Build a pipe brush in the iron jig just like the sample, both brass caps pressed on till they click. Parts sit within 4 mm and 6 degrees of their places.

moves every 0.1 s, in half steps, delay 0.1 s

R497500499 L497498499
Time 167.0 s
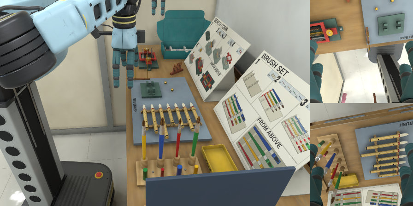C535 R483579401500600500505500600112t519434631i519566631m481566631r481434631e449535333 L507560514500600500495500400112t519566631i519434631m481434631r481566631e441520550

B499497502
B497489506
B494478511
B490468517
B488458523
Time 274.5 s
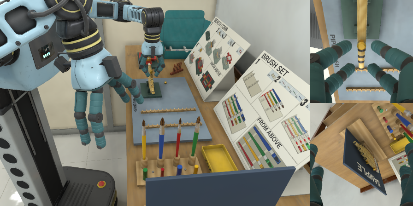C535 R484571338526597496546491588112t519434631i519566631m481566631r481434631e410545300 L501612467500600500599500511024t519520631i519480631m481482631r481518631e464568534

L498496501
L498482501
L503466508
L517468537499504498500
L535480571500508500500
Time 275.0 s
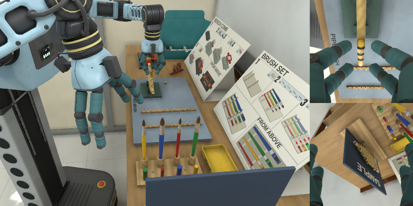C535 R484571338526597496546491588112t519434631i519566631m481566631r481434631e410545300 L501609468500600500599500510024t519520631i519480631m481480631r481520631e465567534

L547498601500512500500
L553508613500514500500
L556514618500514500500
L557518616502514499500
L550538601501518497500
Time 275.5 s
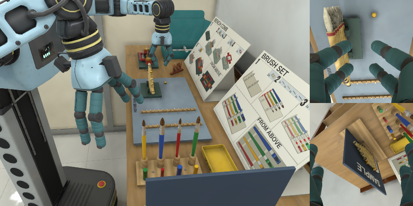C535 R484571339526597496546491588112t519434631i519566631m481566631r481434631e410545300 L512609489500600500600500502025t519520631i519480631m481480631r481520631e457564540

L539566582501524497500
L524594551502530499500
L510610527502532499500
L503600508502528499500
L498578501501522497500
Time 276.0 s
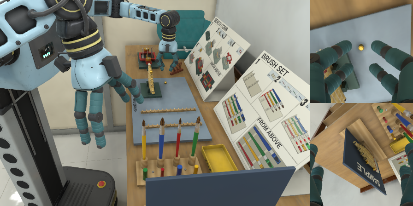C535 R484571339526597496546491588112t519434631i519566631m481566631r481434631e410545300 L519625502500600500599500483025t519520631i519480631m481480631r481520631e454566542

L497548499
hold
hold
hold
hold
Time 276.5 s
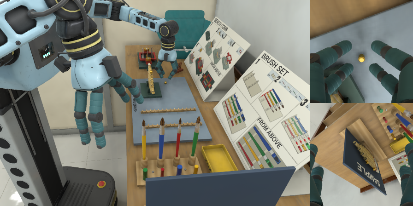C535 R484571339526597496546491588112t519434631i519566631m481566631r481434631e410545300 L519633502501600500597499476025t519520631i519480631m481480631r481520631e453568542

L499514498t500498500i500502500m500501500r500499500
L499528498t500494498i500509497m500508498r500492498e507502496
L499538498t500498500i500502500m500501500r500499500
L500538500t500493498i500510497m500509497r500491497
L500528500t500501501i500498501m500498501r500502501
hold
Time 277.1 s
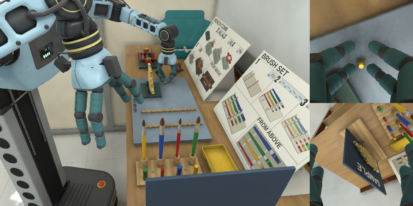C535 R484571339526597496546491588112t519434631i519566631m481566631r481434631e410545300 L519639502500600500597500476014t519516631i519485630m481485630r481515630e454569541

hold
Lt500504501i500496501
Lt500504501m500496501
Lt500504501i500496501r500503501
Lt500496501i500503501m500503501r500497501
hold
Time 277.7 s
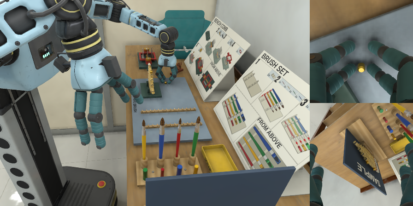C535 R483571338526597496546491588112t519434631i519566631m481566631r481434631e410545300 L519640502501600500597499476016t519516631i519484630m481484630r481516631e454569541

Lt500495500i500504500r500496500
Lt500493499i500505500m500505500r500494500
Li500505500m500505500r500494500
Lt500495500i500505500m500501500r500499500
Lt500495500i500505500m500500499r500500499
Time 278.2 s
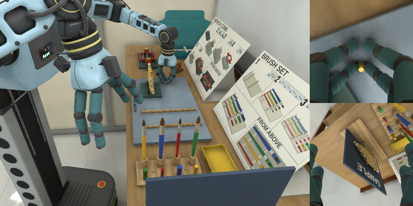C535 R483571338526597496546491588112t519434631i519566631m481566631r481434631e410545300 L519640502501600500597499476004t519509631i519489631m481487632r481513632e454569541

Lt500498500m500502499r500497499
L497502499t500498499i500505498m500507498r500492498
L498496501t500497497i500508496m500511496r500489496
L498486501i500507496r500489496
L497476502m500509497
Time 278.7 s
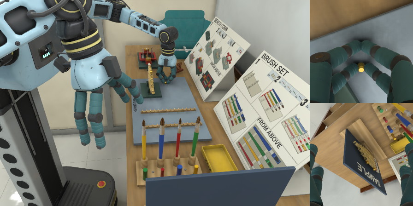C535 R484571338526597496546491588112t519434631i519566631m481566631r481434631e410545300 L519640502501600500597499476000t519506631i519493631m481488631r481512631e454569541

L497460499
L497444499
L497422499
L497398499
L487386494501496502500t500499500i500502499m500506498r500494498
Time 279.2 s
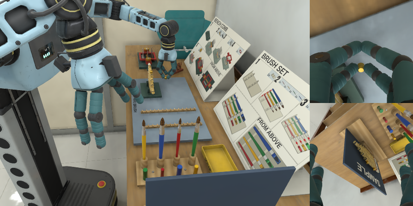C535 R483571339526597496546491588112t519434631i519566631m481566631r481434631e410545300 L519631502501600500597499476000t519506630i519494630m481488631r481511631e454567542

L466388484501486502500
L438404471501472502500
L412426457500458500500
L403448454500454500500
L409464457498456501500
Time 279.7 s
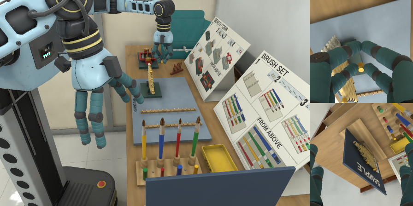C535 R484571339526597496546491588112t519434631i519566631m481566631r481434631e410545300 L511610498501600501599499489000t519507630i519493630m481488631r481512631e450561545

L431478469499468503500
L459494481
L483504492499492503500
L493510497
L497508499
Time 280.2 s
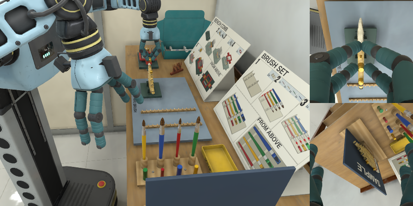C535 R484571338526597496546491588112t519434631i519566631m481566631r481434631e410545300 L498606492501600501600499510000t519507630i519493630m481488631r481512631e446558547

hold
hold
hold
L498508501
L498516501
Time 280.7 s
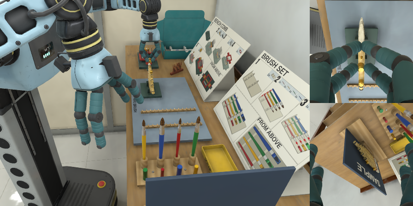C535 R484571339526597496546491588112t519434631i519566631m481566631r481434631e410545300 L498607492500600501599500510000t519507630i519493630m481488631r481512631e446559547

L498520501
L498520501
L498518501
L500516500
L499512498
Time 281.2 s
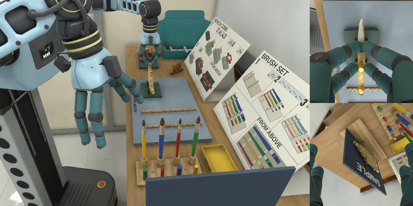C535 R484571339526597496546491588112t519434631i519566631m481566631r481434631e410545300 L498611492500600501599500510000t519507630i519493630m481488631r481512631e446559547

hold
L497502499
hold
hold
Lt500500499i500501500m500505498r500495498
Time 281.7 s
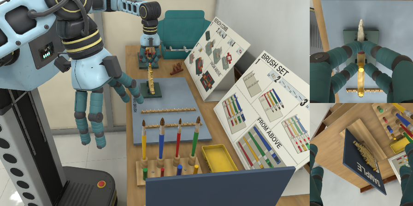C535 R484571339526597496546491588112t519434631i519566631m481566631r481434631e410545300 L498612492500600501599500510000t519507630i519493630m481488631r481512631e446560547

Lt500507501i500494501m500498499r500502499
Lt500514501i500486501m500491500r500510500
Lt500515501i500484501m500489500r500512500
Lr500510500
Lt500505500
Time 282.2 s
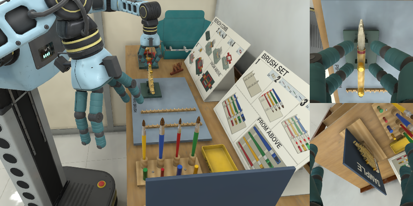C535 R484571339526597496546491588112t519434631i519566631m481566631r481434631e410545300 L498612492500600501599500510024t519521631i519480631m481479631r481521631e446560547

hold
hold
L498510494
L500528478
L500556471
L502582474499498498500
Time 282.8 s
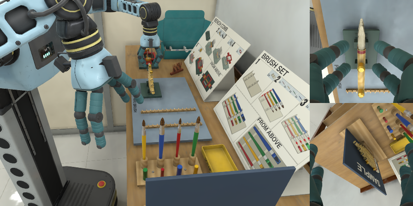C535 R483571339526597496546491588112t519434631i519566631m481566631r481434631e410545300 L498614490500600500599500510031t519524631i519476631m481476631r481524631e447561547

L499594484
L497590492
L497572499
L497552499
L500534500
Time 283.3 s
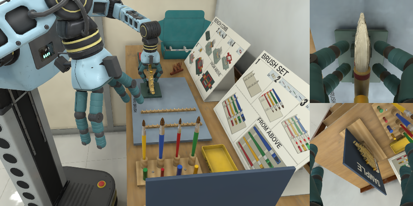C535 R484571339526597496546491588112t519434631i519566631m481566631r481434631e410545300 L499631487500600500599500511032t519524631i519476631m481476631r481524631e449566545

L500526500500500500500
L498526501
L498530501
L499532503
L499532503
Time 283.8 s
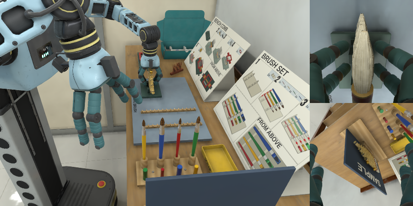C535 R483571338526596496546491588112t519434631i519566631m481566631r481434631e410545300 L499634487501600499599499511032t519524631i519476631m481476631r481524631e449567544

hold
L499532503
L499526503
L498516504
L498502504e503494501
L498488504
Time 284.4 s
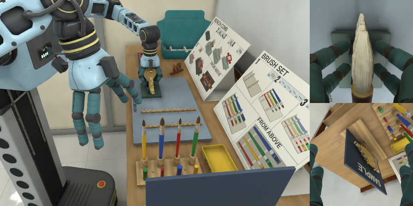C535 R483571338526596496546491588112t519434631i519566631m481566631r481434631e410545300 L499634487501600499599499511032t519524631i519476631m481476631r481524631e449568544

L498480494
L498478479
L502480456
L504488430
L507500423
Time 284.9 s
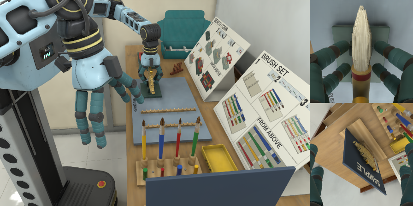C535 R484571339526597496546491588112t519434631i519566631m481566631r481434631e410545300 L499631484500600500599500511032t519524631i519476631m481476631r481524631e451567543

L506510436
L504518459
L501524480
L498524494
L497524499
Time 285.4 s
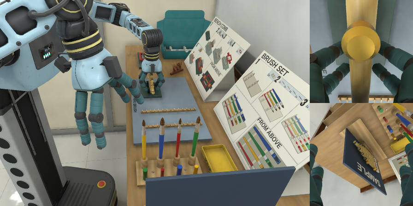C535 R484571338526597496546491588112t519434631i519566631m481566631r481434631e410545300 L501633472500600500599500511032t519524631i519476631m481476631r481524631e459573536

L498526501
L499530503
L499534503
hold
hold
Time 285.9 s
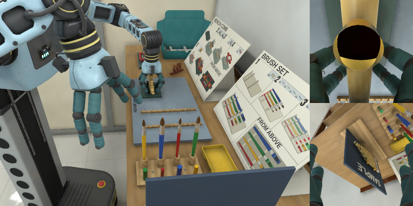C535 R483571338526596496546491588112t519434631i519566631m481566631r481434631e411545300 L501634472501600499599499511032t519524631i519476631m481476631r481524631e459573536

L498532504
L498526504
L498514504
L498502504
L497488502
L497482502
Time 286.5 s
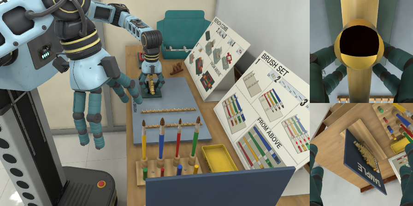C535 R483571338526597496546491588112t519434631i519566631m481566631r481434631e411545300 L501634472501600499599499511032t519524631i519476631m481476631r481524631e459574536

hold
L496488501
hold
hold
hold
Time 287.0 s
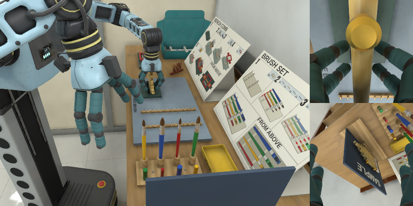C535 R483571338526597496546491588112t519434631i519566631m481566631r481434631e410545300 L500632472500600500599500511032t519524631i519476631m481476631r481524631e459573537

L498478501t500505500i500494500m500494500r500505500
L498454501t500517500i500482500m500482500r500517500
L498418501t500518500i500482500m500482500r500518500
L497390502
L497370507
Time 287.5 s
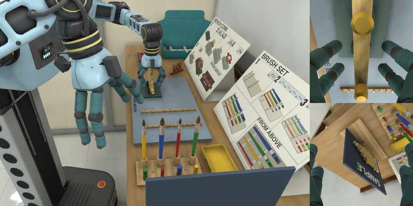C535 R484571338526597496546491588112t519434631i519566631m481566631r481434631e410545300 L500625472501600500599499511058t519538631i519463632m481463632r481537632e459571537

L494366516
L486378545e482450524
L480394575
L475410600
L473422609
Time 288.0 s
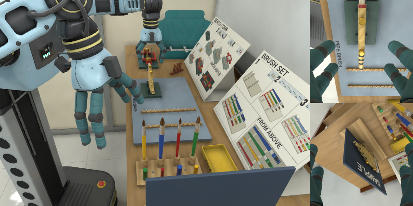C535 R484571338526597496546491588112t519434631i519566631m481566631r481434631e410545300 L499600478501600500599499511069t519543631i519458631m481458631r481543631e457562541

L477436596
L482452574
L488470544
hold
hold
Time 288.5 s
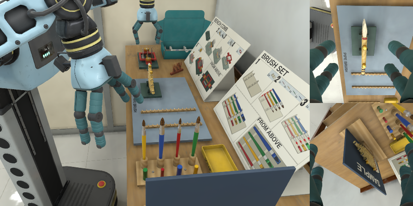C535 R483571339526597496546491588112t519434631i519566631m481566631r481434631e410545300 L495587496501600500599499511069t519543631i519458631m481458631r481543631e444554549

hold
L498500501
hold
hold
hold
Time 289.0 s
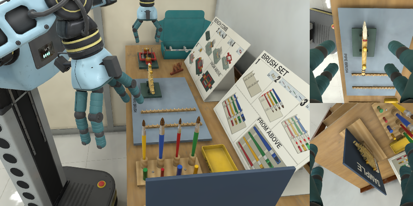C535 R484571339526597496546491588112t519434631i519566631m481566631r481434631e410545300 L495586497500600500599500511069t519543631i519458631m481458631r481543631e443554549

hold
hold
hold
hold
hold
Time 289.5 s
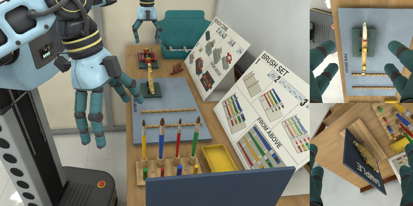C535 R484571339526597496546491588112t519434631i519566631m481566631r481434631e410545300 L495587497500600500599500511069t519543631i519458631m481458631r481543631e443554549

done
